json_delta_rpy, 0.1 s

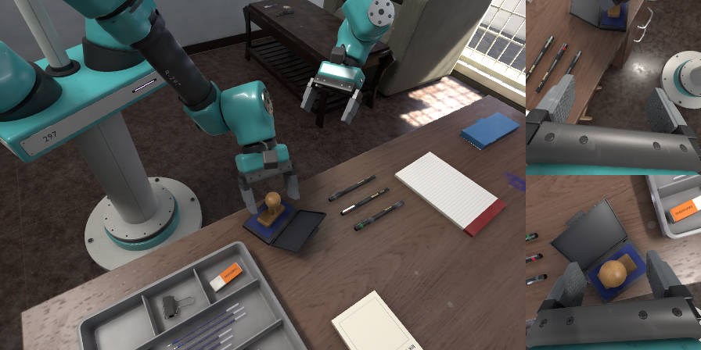R 700 -3 75, 57 -33 -75, -50 -86 0, 81. L 681 237 142, 8 -70 -71, -99 5 -16, 94. Camera 869 -302 551, -36 54 -76, 81 58 4

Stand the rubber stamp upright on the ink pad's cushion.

{"right": {"position": {"x": -7.6, "y": 4.7, "z": 13.1}, "grip": 1.00}}
